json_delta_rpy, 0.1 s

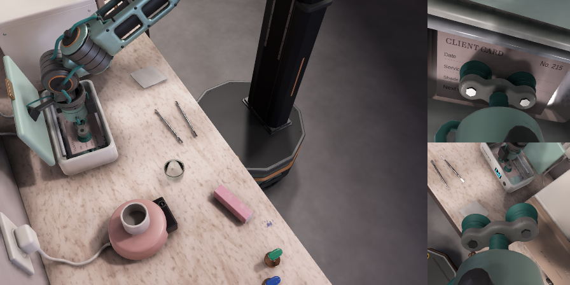R 447 39 1197, 59 45 -67, 81 -41 43, 40. L 723 216 893, 0 0 -100, -11 -99 0, 0. Camera 753 815 1603, -33 -47 -82, -86 51 5

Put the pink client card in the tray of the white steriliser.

{}
